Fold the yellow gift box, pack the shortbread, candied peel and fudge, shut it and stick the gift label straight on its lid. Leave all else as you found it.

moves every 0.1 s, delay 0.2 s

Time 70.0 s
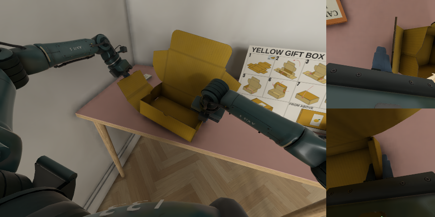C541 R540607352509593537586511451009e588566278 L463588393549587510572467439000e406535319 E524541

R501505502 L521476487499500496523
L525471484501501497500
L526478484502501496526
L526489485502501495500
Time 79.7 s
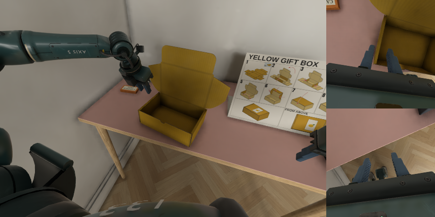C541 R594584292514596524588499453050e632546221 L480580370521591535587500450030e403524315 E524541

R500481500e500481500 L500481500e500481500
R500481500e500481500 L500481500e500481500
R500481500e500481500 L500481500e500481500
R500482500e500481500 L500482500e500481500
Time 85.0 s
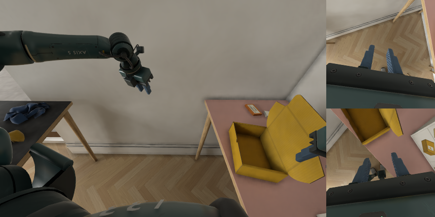C541 R594585292514596524588499453050e631546219 L480581370521591535587500450030e404524318 E524541

B494474549
B494477544
B495479539
B495482534
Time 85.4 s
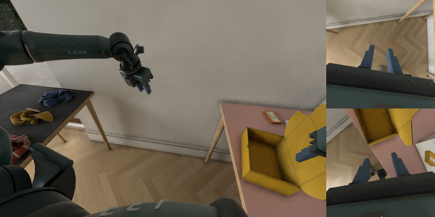C541 R594585292514596524588499453050e631546219 L480581370521591535587500450030e403524317 E524541

B496485529
B497488523
B498491518
B498494513
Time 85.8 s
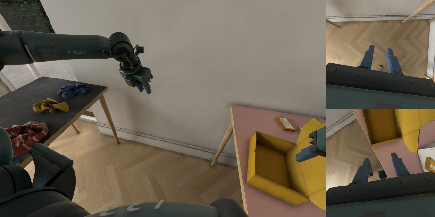C541 R594585292514596524588499453050e632546220 L480581370521591535587500450030e403524316 E524541

B499497506
hold
hold
hold
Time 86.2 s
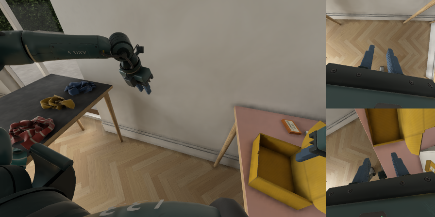C541 R594585292514596524588499453050e632546221 L480581370521591535587500450030e403524315 E524541

hold
R502500497500500500505
R513498481498500501500
R525497463497499502505
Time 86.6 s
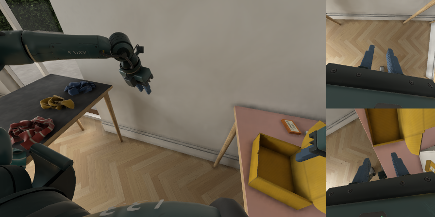C541 R594585292514596524588499453050e632546220 L480581370521591535587500450030e403524315 E524541

R532496454496499502500
R532496453496499502505
R532496453496499502500
R532496453496499502505
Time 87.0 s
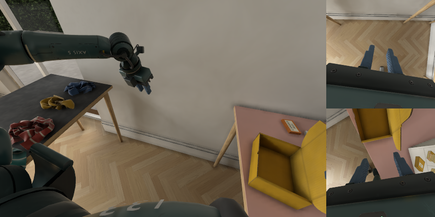C541 R604584277511597520589499454064e632544204 L480581370521591535587500450030e403524315 E524541

R532496453495500502500
R533496453495500502504
R532496454496499502500e476495459
R532496453496499502505
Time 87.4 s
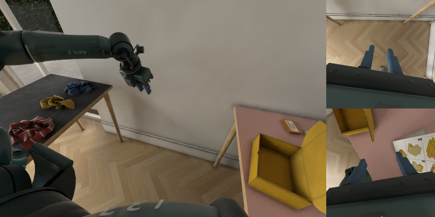C541 R618582258508599514589499455073e626540179 L480581370521591535587500450030e403524315 E524541

R531496453495499502500
R532496453495499502505
R532496453495499502500
R532496453495500502504e484499484
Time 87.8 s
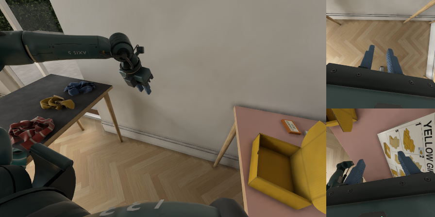C541 R632580239505600509590499456083e616538162 L480581370521591535587500450030e403524315 E524541

R531496453496500502500e485500486
R531496453496499502505e488500489
R531496453495499502500
R531498454495499502505
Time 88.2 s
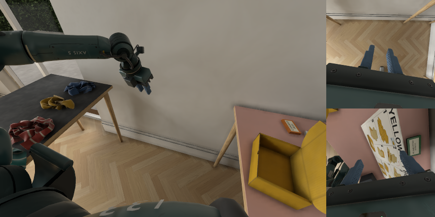C541 R646578220502600503590500457092e608537154 L480581370521591535587500450030e403524315 E524541

R531502454495499502500
R531506455496499502504
R530512456496499501500e501499501
R529516457496499501504e504502503
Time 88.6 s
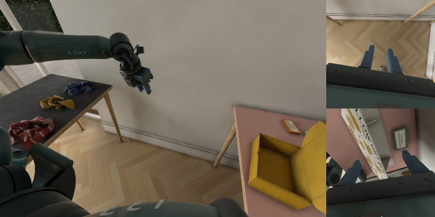C541 R660578201498600497591500459101e605535152 L480581370521591535587500450030e403524315 E524541

R527522461496500501500e506502505
R524527465496500501500e507502506
R519534471497499501500e508506506
R514539478498499500500
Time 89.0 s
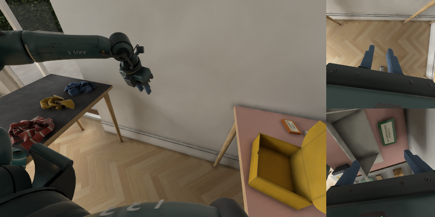C541 R672586183496600492591501459105e607535153 L480581370521591535587500450030e403523315 E524541

R509547486498499500500
R504551492
R501553496
R499554497e507511506
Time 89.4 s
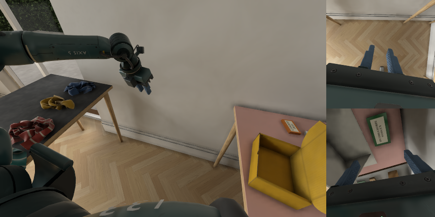C541 R677604175494599489592501460105e610538156 L480581370521591535587500450030e403524315 E524541

R499555498e509513508
R499555498e511513512 Le500501500
R499555498e514513517 Le500500500
R499550498500499499500
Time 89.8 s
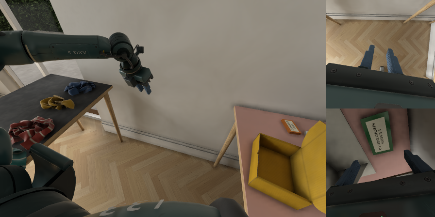C541 R677627174495599489592501460105e613542159 L480581370521591535587500450030e403523315 E524541

R500532498
hold
hold
hold
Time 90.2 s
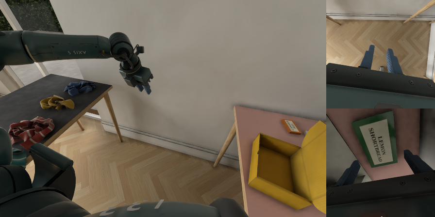C541 R677644173495599489592500460105e618546166 L480581370521591535587500450030e403524315 E524541

hold
hold
R502512504e509499514
R504522507e519498530
R505524506e522499538
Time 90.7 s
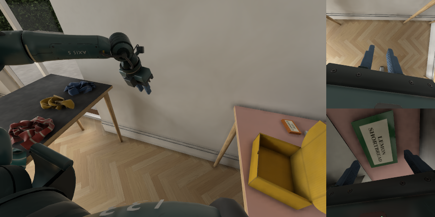C541 R677644173495599489592500460105e619546166 L480581370521591535587500450030e403524315 E524541

R503521502
R501513499
hold
hold
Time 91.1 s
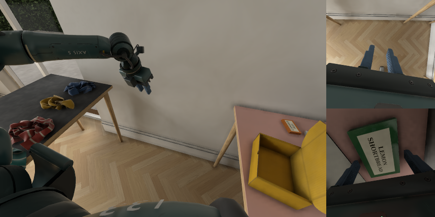C541 R678654174495599489591500460105e626546180 L480581370520591535587500450030e403524314 E524541

R500500501500500500471
hold
hold
hold
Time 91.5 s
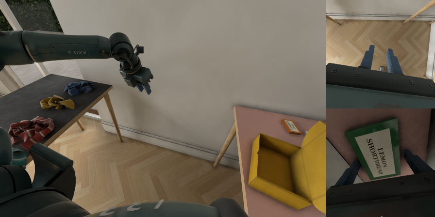C541 R678655174495599489591500459103e627547183 L480581370521591535587500450030e403524315 E524541

hold
hold
R500498500
R499490501
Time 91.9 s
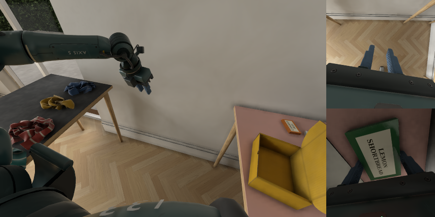C541 R678655174495599489591500460085e627547183 L480581370521591535587500450030e403524315 E524541

R499480501
R500471500e487487473 Le500501500
R501464501
R501459502
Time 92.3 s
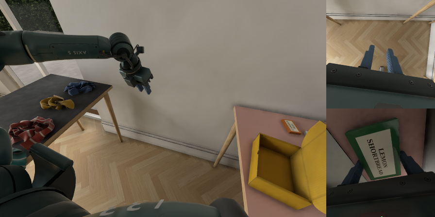C541 R677649175495599489592500460085e625545177 L480581370521591535587500450030e403524315 E524541

R501461503
R501475501
hold
hold
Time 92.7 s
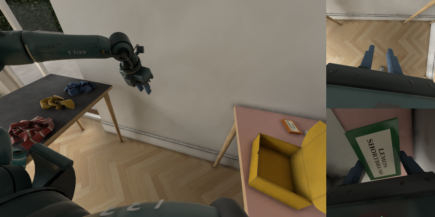C541 R678633176495599489592500460085e619539167 L480581370521591535587500450030e403524315 E524541

R500500500
R499496500
R496477502500501500500
R494457505
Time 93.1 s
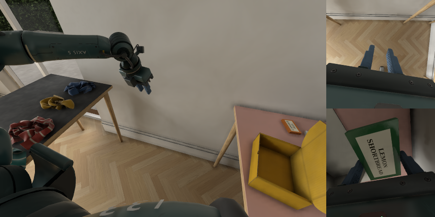C541 R678632176495599489592500460085e618538166 L480581370520591535587500450030e403524315 E524541

R492445505e481484480
R491444505e481486482
R492445506e484488486
R492445507
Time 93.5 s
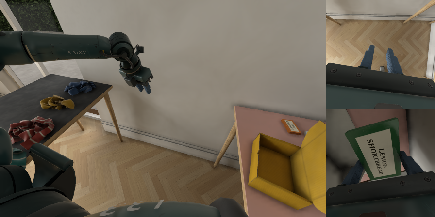C541 R676614177496599489592500460085e613533160 L480581370521591535587500450030e403524315 E524541

R491448508501499500500
R489453511501498500500
R486460516500495501500
R482468520500492501500
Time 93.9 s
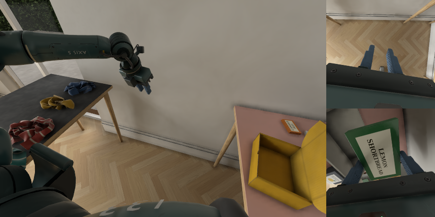C541 R672592180496599489592499461085e607527155 L480581370520591535587500450030e403524315 E524541

R478477526500488500500e492495495
R475483531500485500500e493498495
R472490536500483501500e497499498
R470495538501482501500e499501499
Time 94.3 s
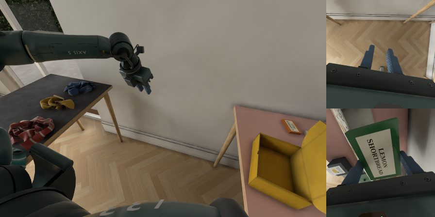C541 R663579189498599488597499474085e603523153 L480581370520591535587500450030e403524315 E524541

R470499539501481500500e502503501
R470501539501480500500
R469505540500480501500
R469508541500481501500
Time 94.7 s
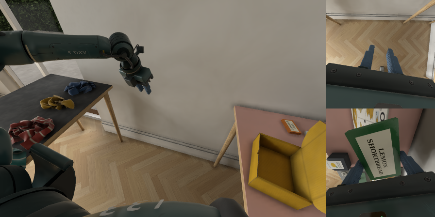C541 R650577204501599488600499501085e602523152 L480581370520591535587500450030e403524315 E524541

R469513540500481501500
R469516540501481500500
R469518540501480500500
R470519540500481500500e525515522
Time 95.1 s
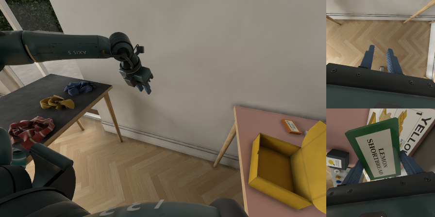C541 R637581221504599488596500529085e607524156 L480581370520591535587500450030e403524315 E524541

R469520541500481501500
R470520540500481500500
R469520539500480500500
R470518537500482500500
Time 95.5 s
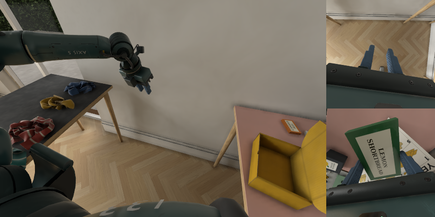C541 R623590237507599490584500555085e617530165 L480581370520591535587500450030e403524315 E524541

R481511523501489500500
R493504509
hold
R500499499500500501500
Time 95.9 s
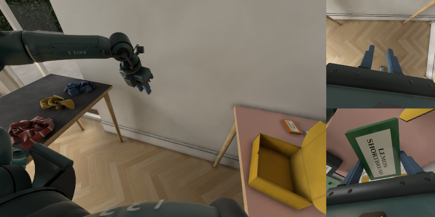C541 R613596248509599492570500571085e626538179 L480581370520591535587500450030e403524314 E524541

hold
hold
hold
B501502497
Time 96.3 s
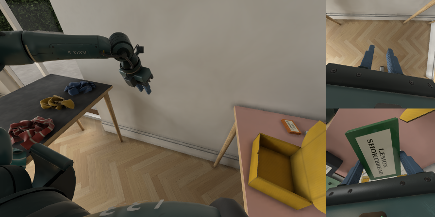C541 R613596249508599492570500571085e626538180 L480581370521591535587500450030e403524315 E524541

B502505491
B504509483
B506512477
B508516470
B509519464
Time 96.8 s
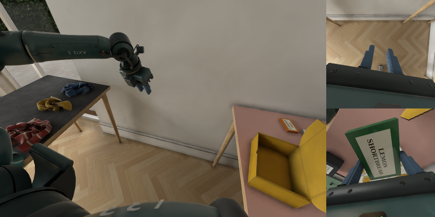C541 R613596249508599492570500571085e626538180 L480581370520591535587500450030e403524315 E524541

B510522458
B512525453
B514527448
B516530442
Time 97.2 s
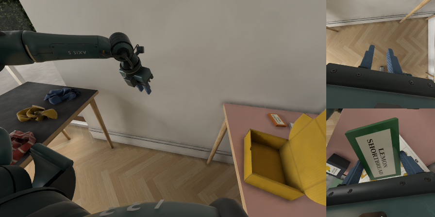C541 R613596249508599492570500571085e626538180 L480581370520591535587500450030e403524315 E524541

B516532438
B517534434
B518535432
B520537429
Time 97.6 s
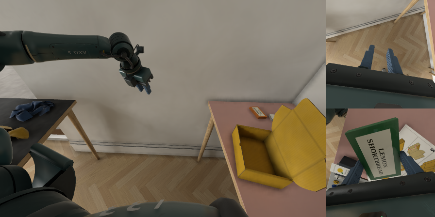C541 R613596249508599492570500571085e626538179 L480581370520591535587500450030e403524315 E524541

B520537428
B520538426
B520538425
B521539424
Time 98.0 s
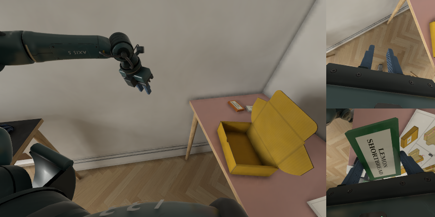C541 R613596249508599492570500571085e626538179 L480581370520591535587500450030e403524315 E524541

B521539424
B520538426
B519537427
B519536431
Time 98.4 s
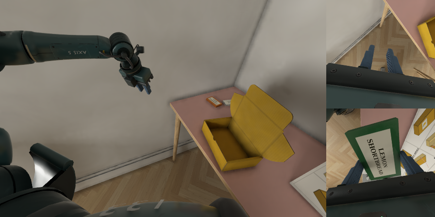C541 R613596249508599492570500571085e626538179 L480581370520591535587500450030e403524315 E524541

B518535433
R500500501 B517533437
B515531440
B514528445
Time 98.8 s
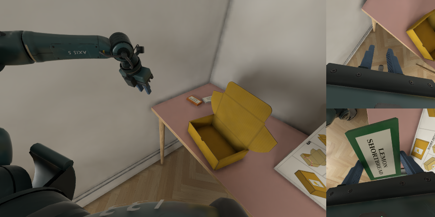C541 R613596249508599492570500571085e626538179 L480581370520591535587500450030e403524315 E524541

B513525451
B512523456
B510521461
B508517467
